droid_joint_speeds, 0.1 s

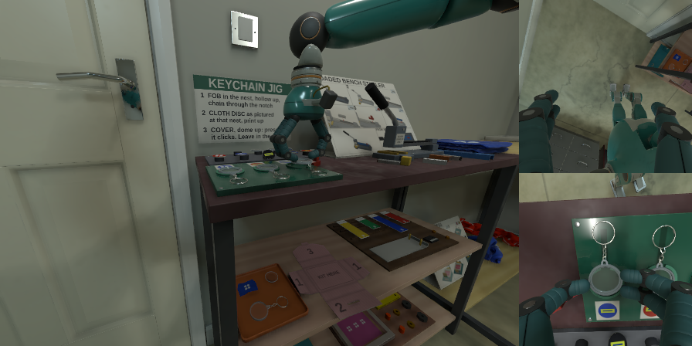R joints 118 116 -97 126 101 -79 -33, 365 -408 26, 0 0 -100, 40 92 0, 37, tips 0 -28 130, 12 26 131, -12 26 131. L joints 159 86 -94 111 -50 105 -29, 373 231 271, 0 0 -100, 0 -100 0, 126, tips 0 75 145, 12 -74 147, -12 -74 147. Torso joints 399. Base. Head -46 15. Camera 163 -67 98, 67 -69 -25, -72 -70 0

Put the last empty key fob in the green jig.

[-0.04, -0.08, -0.01, -0.14, 0.00, 0.04, -0.07, 0.82, 0.000, 0.000, 0.000, 0.000, 0.000, 0.000, 0.000, 0.000, 0.000, 0.00, 0.00, 0.00, 0.00, 0.00, 0.00, 0.00, 0.00, 0.000, 0.000, 0.000, 0.000, 0.000, 0.000, 0.000, 0.000, 0.000, 0.000, 0.000, 0.000, 0.00, 0.00, 0.00]
